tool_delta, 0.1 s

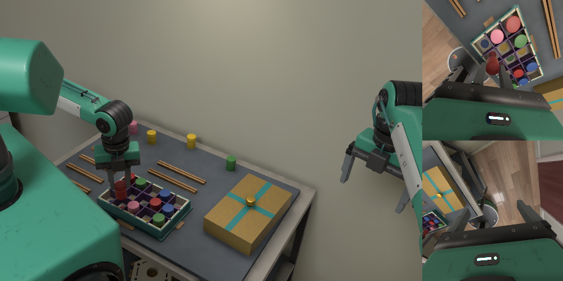R 355 542 611, 0 100 0, 72 0 -70, 110. L -208 740 824, 0 100 -1, 97 1 24, 30. Base. Camera 858, 3 58 82, 100 -5 0

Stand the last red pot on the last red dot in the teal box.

R500500500500500500500 L499500529500501500490 B500500500
